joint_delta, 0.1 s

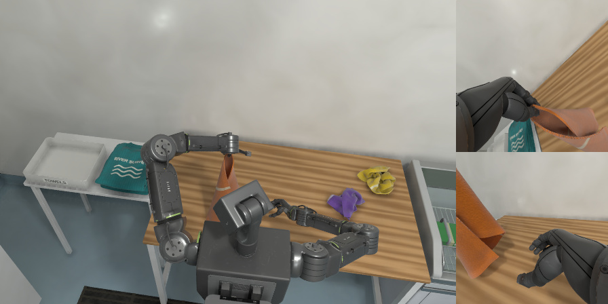R joints 59 52 -98 96 8 -11 120, 527 -139 206, 2 71 -70, 100 -3 0, 49, tips 13 8 105, 18 70 105, 3 70 105, -11 70 102, -23 72 92. L joints 128 24 -127 101 76 -58 81, 587 73 493, 8 10 -99, -100 -1 -8, 0, tips 11 -35 105, 19 -42 106, 4 -43 106, -11 -38 102, -24 -40 92. Torso joints 930. Base. Camera -517 -1 1651, 69 5 -72, 11 -99 3

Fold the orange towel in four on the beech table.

R502499494498482502519499t500500500i500500500m500500500r500500500l500499500 L512503513489524489474500t506468481i496520490m500510494r500499500l500499500 T484 B500500500
